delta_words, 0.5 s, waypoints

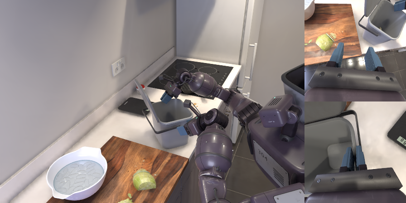R 32 788 1343, -63 74 -22, -32 1 95, 10. L 109 691 944, -58 58 57, 70 -1 72, 54. Camera 981, -2 51 86, 100 5 0

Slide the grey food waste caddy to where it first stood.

R right 40 up 1 away 58 cw 24 close 9 L right 0
